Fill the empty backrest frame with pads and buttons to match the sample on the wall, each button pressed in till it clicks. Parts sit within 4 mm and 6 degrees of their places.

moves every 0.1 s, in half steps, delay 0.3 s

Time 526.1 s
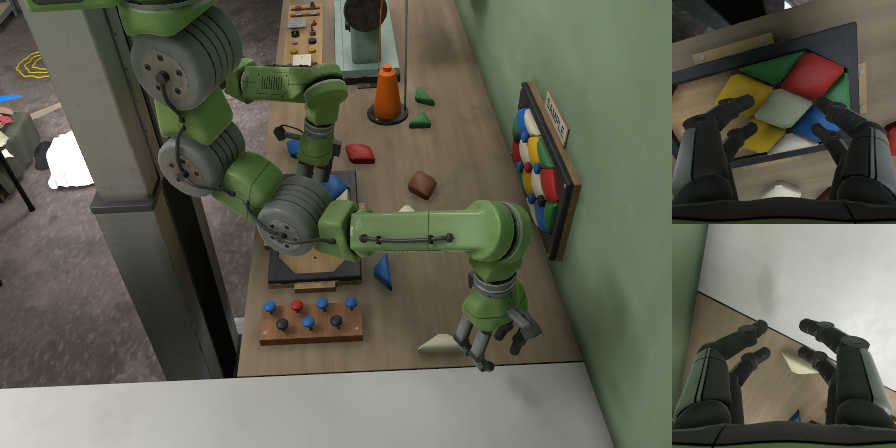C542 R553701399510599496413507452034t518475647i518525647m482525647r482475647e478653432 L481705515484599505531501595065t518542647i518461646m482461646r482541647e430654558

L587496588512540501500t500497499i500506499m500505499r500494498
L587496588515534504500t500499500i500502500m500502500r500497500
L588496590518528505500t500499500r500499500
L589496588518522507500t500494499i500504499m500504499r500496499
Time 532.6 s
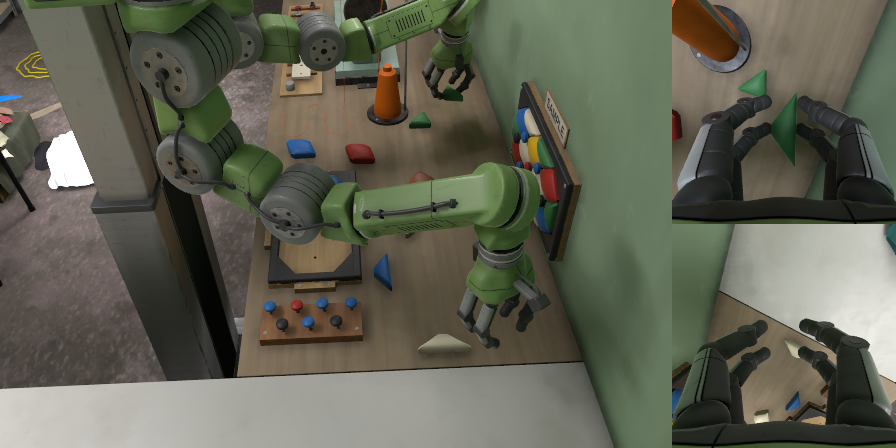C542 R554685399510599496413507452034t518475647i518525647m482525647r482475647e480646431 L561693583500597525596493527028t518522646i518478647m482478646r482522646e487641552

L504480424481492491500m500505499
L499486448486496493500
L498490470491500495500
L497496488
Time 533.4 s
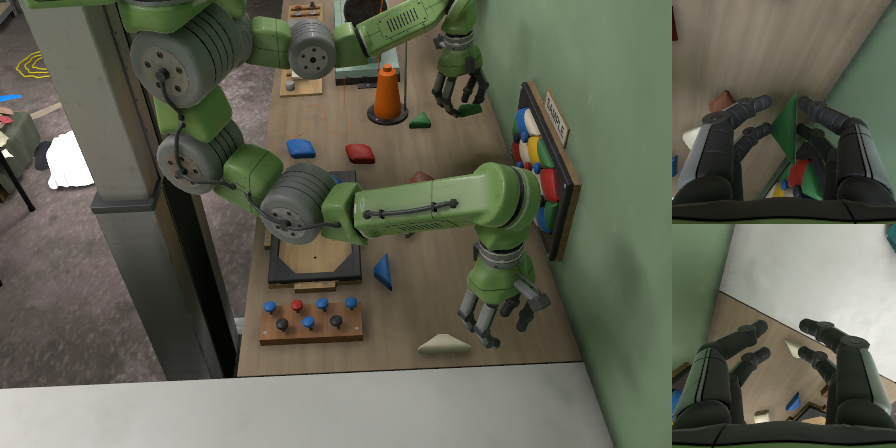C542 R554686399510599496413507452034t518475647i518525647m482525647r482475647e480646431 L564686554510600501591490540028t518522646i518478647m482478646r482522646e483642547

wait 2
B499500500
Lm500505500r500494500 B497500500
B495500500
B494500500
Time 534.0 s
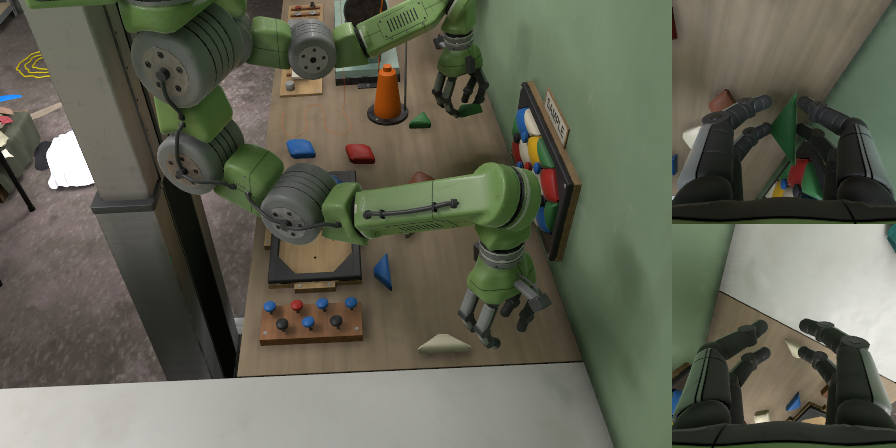C542 R554686399510599496413507452034t518475647i518525647m482525647r482475647e480646431 L564686554510600501591491540028t518522646i518478647m482478646r482522646e483643547

Lm500506499 B492500500
L498498501m500506498r500495498 B491500500
B491500500
B491500500
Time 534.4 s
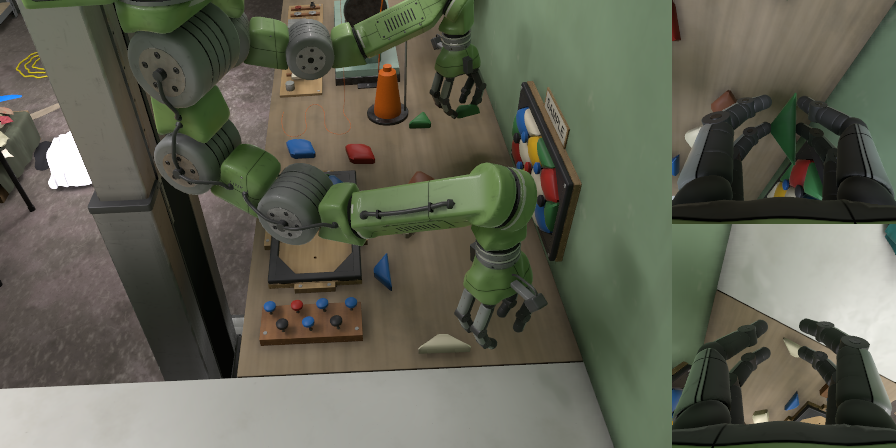C542 R552686399510599496413507452034t518475647i518525647m482525647r482475647e478646431 L562686554510600501591491540028t518522646i518478647m482478647r482522648e481643547

Lm500506498 B490500500
Lr500494498 B490500500
B490500500
B491500500
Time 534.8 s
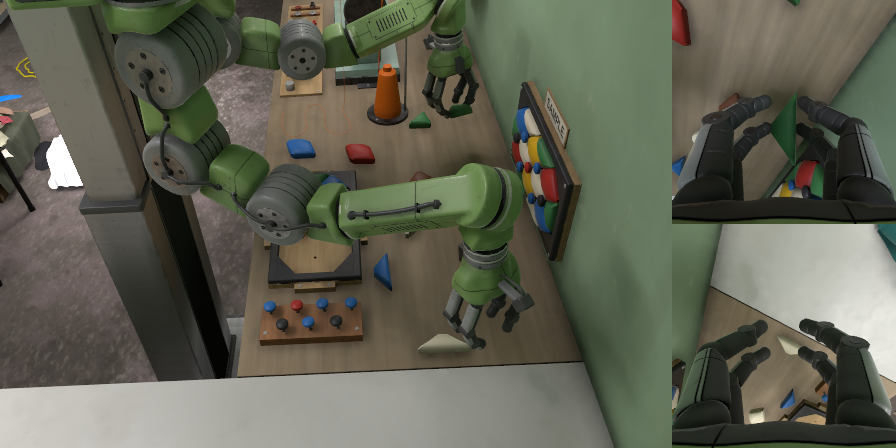C542 R548686399510599496413507452034t518475647i518525647m482525647r482475647e474646431 L558686554510600501591491540028t518522646i518478647m482478647r482522647e477643547

Lm500506498r500494497 B491500500
B492500500
B494500500
Lm500506498 B496500500
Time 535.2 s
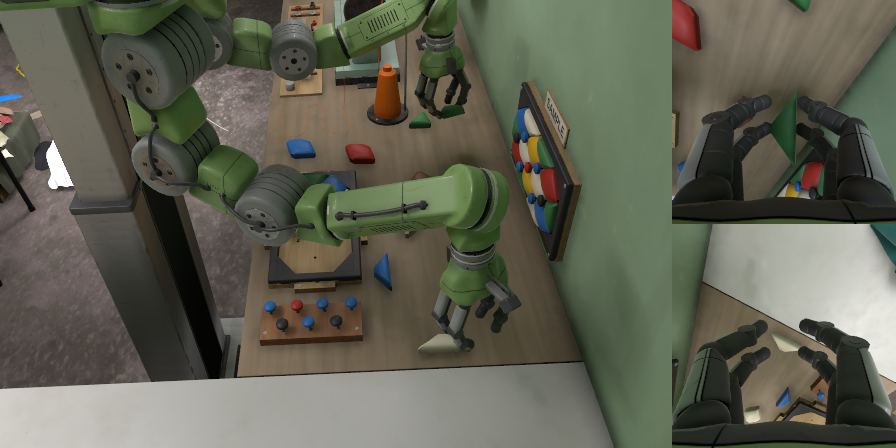C542 R544686399510599496413507452034t518475647i518525647m482525647r482475647e470646431 L554686554510600501591491540028t518522646i518478647m482478647r482522647e473643547

B497500500
Lr500494499
B499500500
B498500500
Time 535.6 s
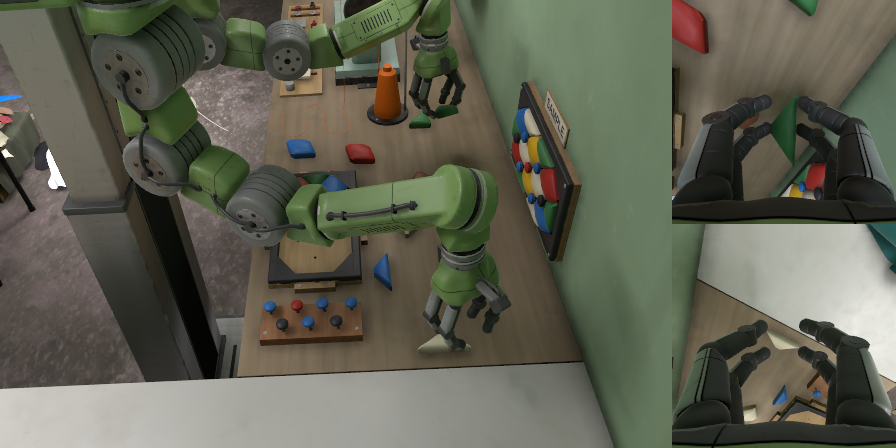C542 R541686399510599496413507452034t518475647i518525647m482525647r482475647e467646431 L551685554510600501591491540028t518522646i518478647m482478647r482522646e470643547

B497500500
B495500500
B493500500
Lr500493499 B492500500
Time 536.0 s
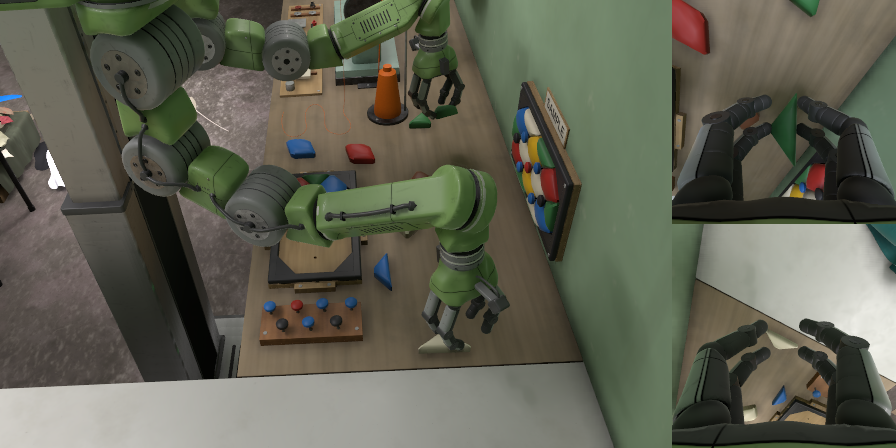C542 R540686399509599496413507452034t518475647i518525647m482525647r482475647e466646431 L550686554510600501591491540028t518522646i518478647m482478647r482522646e469643547

B492500500
B491500500
B490500500
B490500500
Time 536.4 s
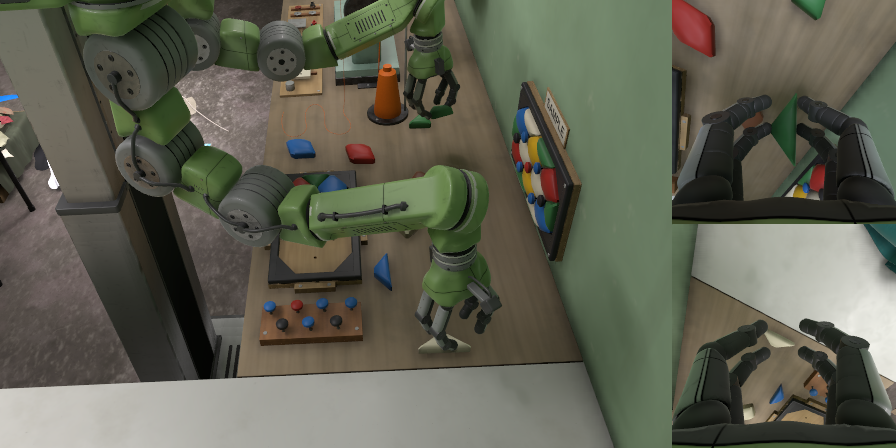C542 R537686399510599496413507452034t518475647i518525647m482525647r482475647e464646431 L548686554510600501591491540028t518522646i518478647m482478647r482522647e467643547

Lr500493498 B490500500
B490500500
B491500500
B492500500
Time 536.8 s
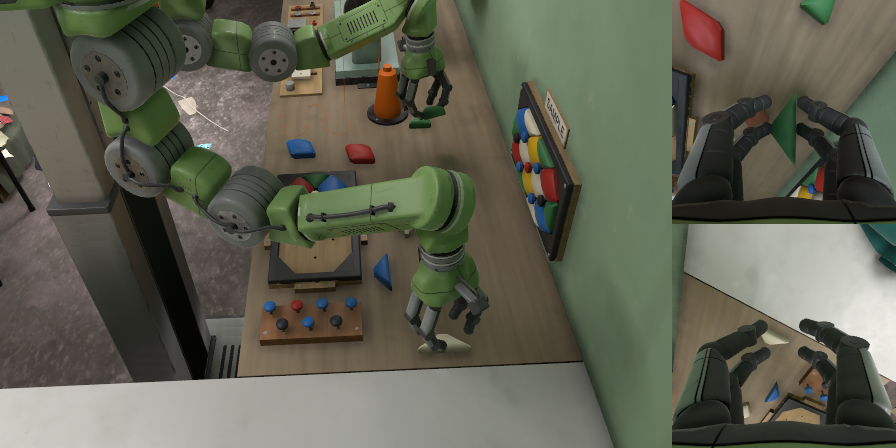C542 R533686399510599496413507452034t518475647i518525647m482525647r482475647e460646431 L543686554510600501591491540028t518522646i518478647m482478647r482522647e463643547

B493500500
B494500500
B496500500
B497500500
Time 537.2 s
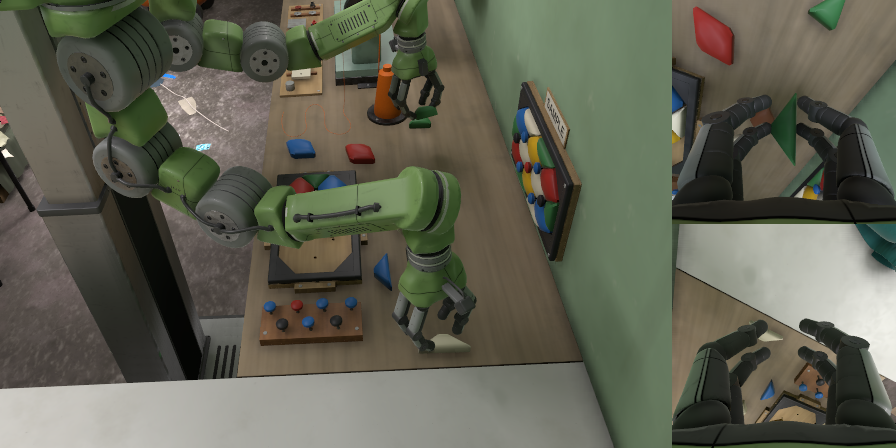C542 R529686399510599496413507452034t518475647i518525647m482525647r482475647e456646431 L539685554510600501591491540028t518522646i518478647m482478647r482522647e459643547

hold
Lr500493497 B498500500
B496500500
B494500500
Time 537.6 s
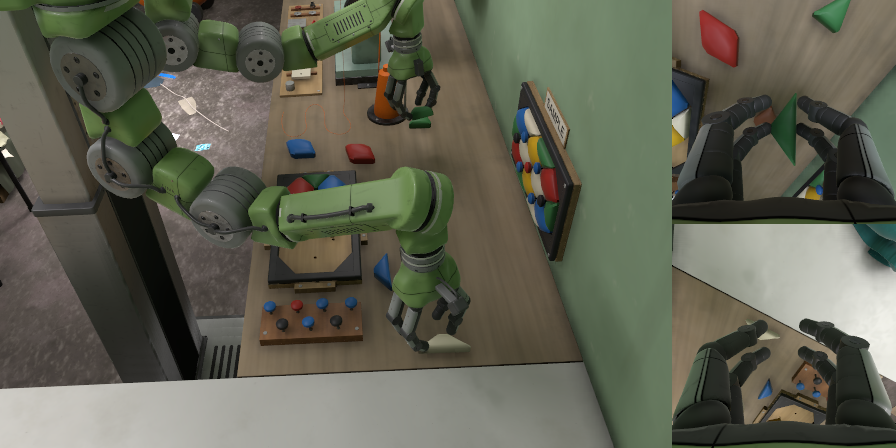C542 R527686399510599496413507452034t518475647i518525647m482525647r482475647e454646431 L537686554510600501591491540028t518522646i518478647m482478647r482522647e457643547

B493499500
B493499500
B495500500
Lr500494499
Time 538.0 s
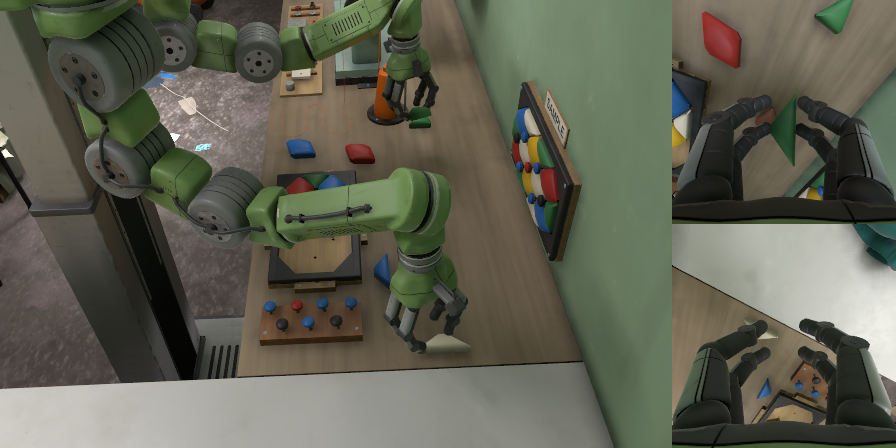C542 R526686399509599496413507452034t518475647i518525647m482525647r482475647e452646431 L536686554510600501591491540028t518522646i518478647m482478647r482521646e455643547

B499499499
Lm500507498 B499498498
B498497497
B497495496
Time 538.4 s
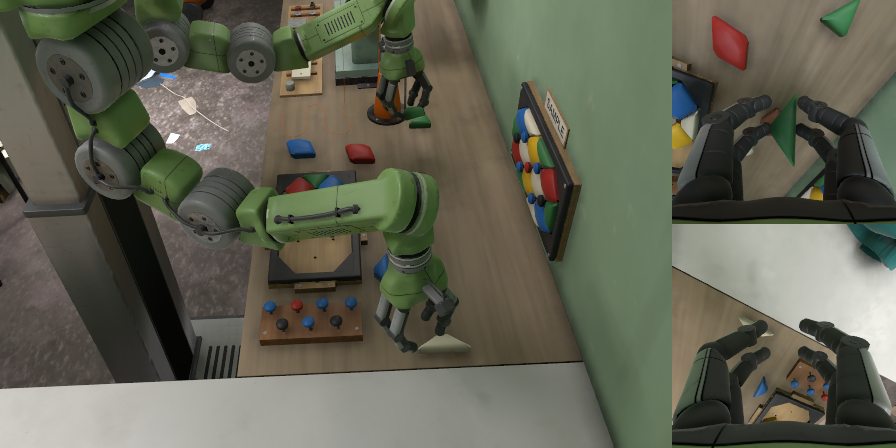C542 R523685399510599496413507452034t518475647i518525647m482525647r482475647e450646431 L533685554510599501591490540028t518522646i518478647m482478647r482521646e453643547

B496494495
B495493493
B495493492
B495492493
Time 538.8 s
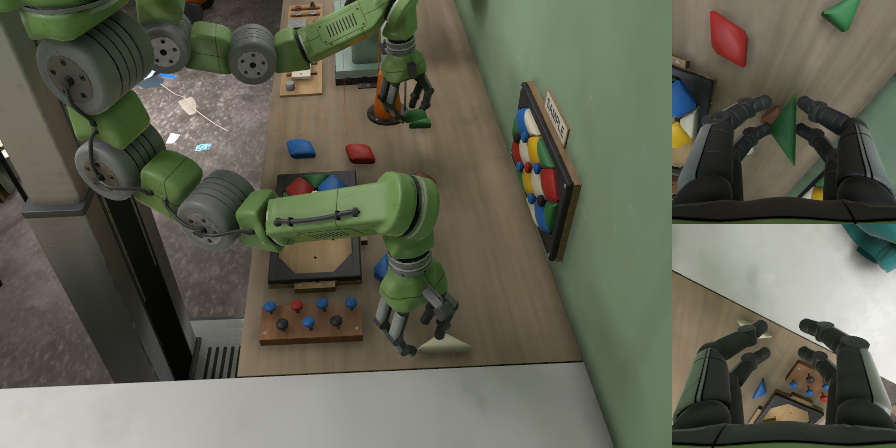C542 R522686397509599496412506453034t518475647i518525647m482525647r482475647e448646429 L533686552510600501591491539028t518522646i518478647m482478646r482522647e452643545

B495492493
B494491492
B494491492
B495492492
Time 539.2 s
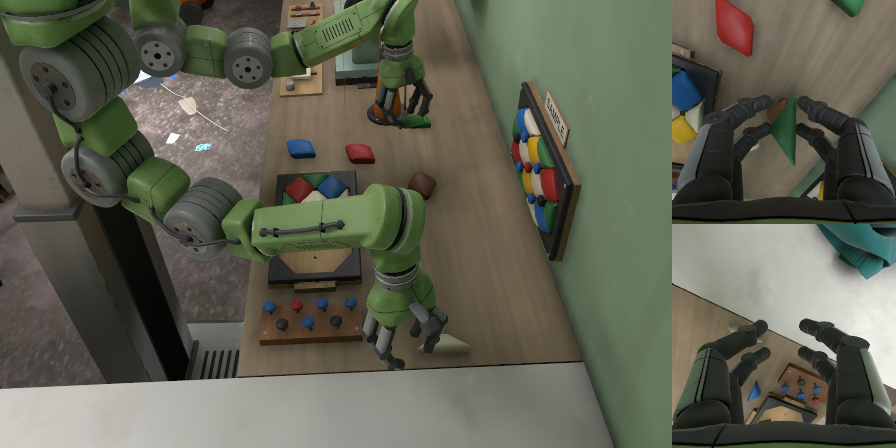C542 R517686391510599496411507455034t518475647i518525647m482525647r482475647e445646425 L532686545510600501592491537028t518522646i518478647m482478646r482522647e451643541

B495493493
Lr500493498 B495494493
B496494494
B497495496
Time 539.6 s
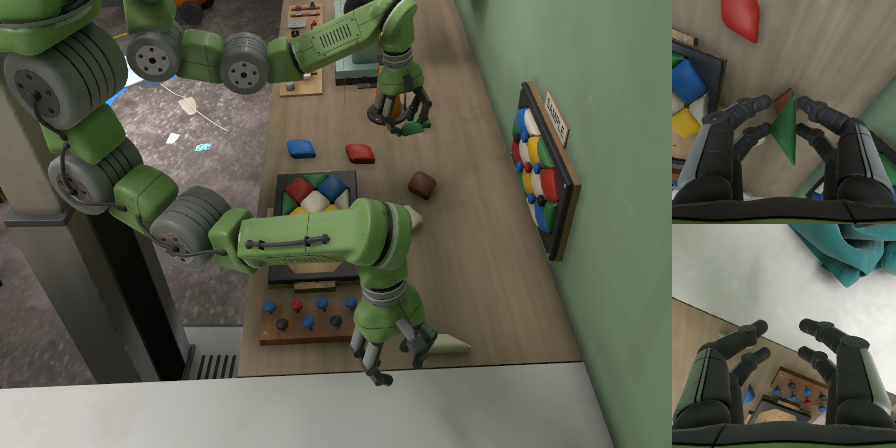C542 R512686384509599496410507457034t518475647i518525647m482525647r482475647e440646420 L531685538510600500593491535028t518522646i518478647m482478646r482522647e450643536

B498497497
B499498498
hold
B499499499
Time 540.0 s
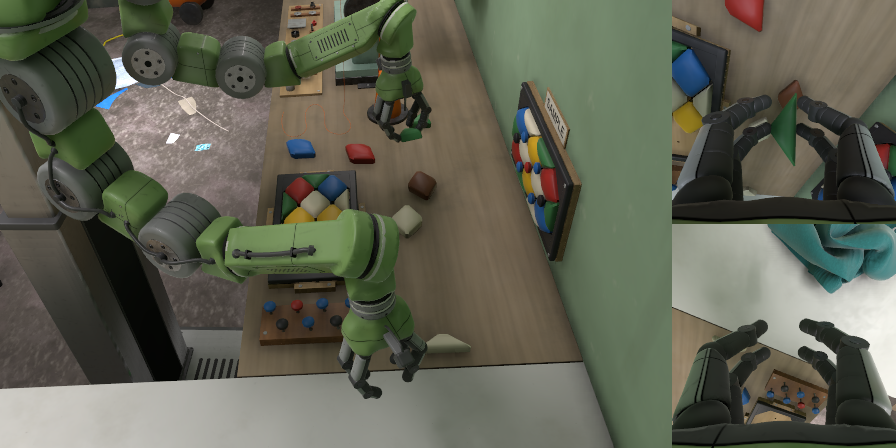C542 R509686380509599496409507458034t518475647i518525647m482525647r482475647e437646417 L530686533510600500594491534028t518522646i518478647m482478646r482522646e449643532

B499498498
B498497497
Lm500507499r500493499 B497496496
B496494495
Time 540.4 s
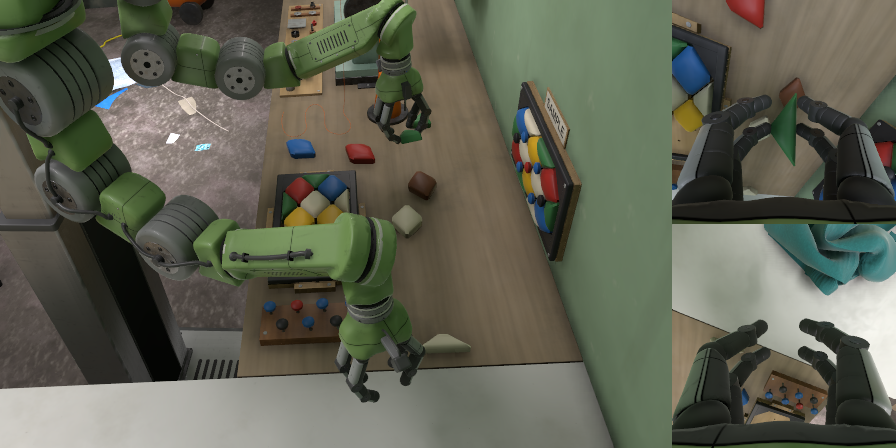C542 R508686379509599496409507459034t518475647i518525647m482525647r482475647e437646416 L530686532510600500594491533028t518522646i518478647m482478646r482522646e448643531

B496493494
Lm500508498r500493498 B495493493
B494492492
B494491492
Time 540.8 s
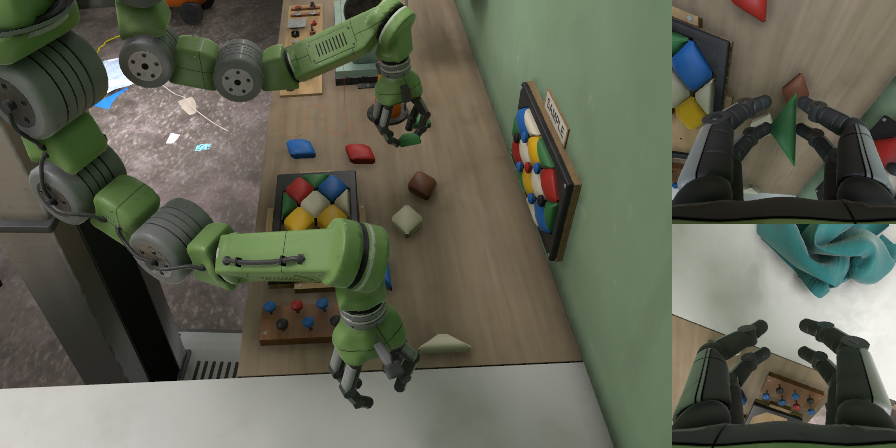C542 R505686376509599495409507460034t518475647i518525647m482525647r482475647e434646414 L529686529510600500594491532028t518522646i518478647m482478647r482522647e448643529

B495492492
B495492492
B495492492
Lm500508497 B495492493
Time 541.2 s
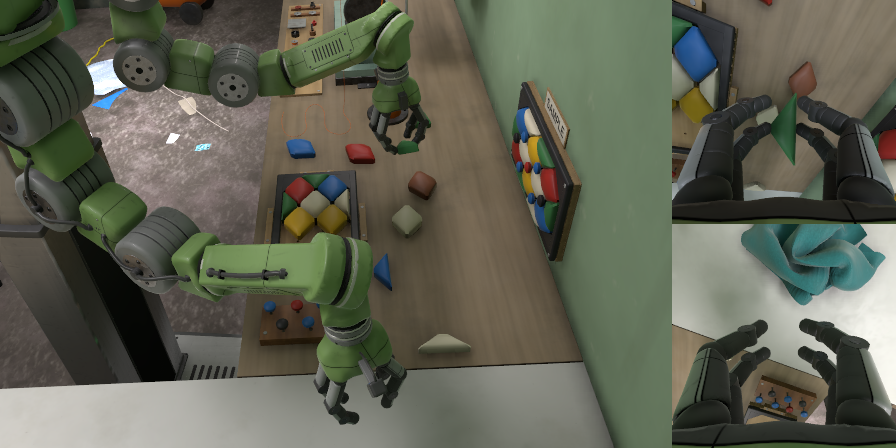C542 R500686370509599495408507462034t518475647i518525647m482525647r482475647e430646409 L527686522510600500595491530028t518522646i518478647m482478647r482522647e446643524

B495494494
Lr500493497 B496495495
B497495495
hold
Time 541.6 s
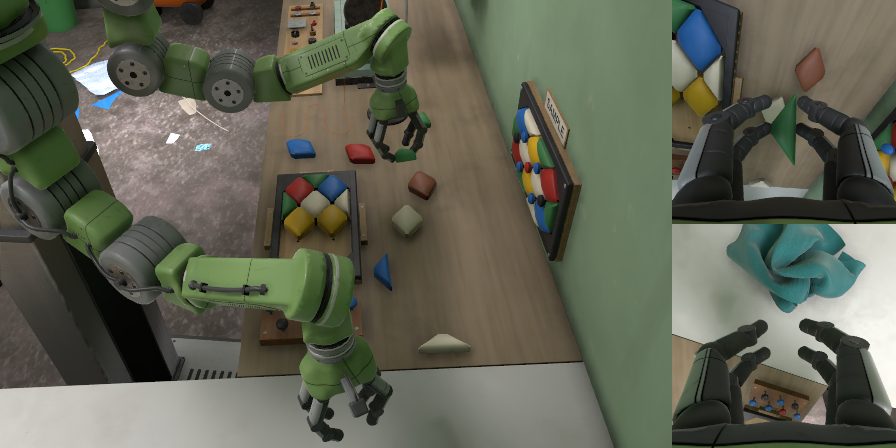C542 R495686364509599495407507464034t518475647i518525647m482525647r482475647e426646405 L526686516510600500596491528028t518522646i518478647m482478647r482522647e444643520

Lm500507498 B499498498
hold
Lr500492498 B499498498
B497496496
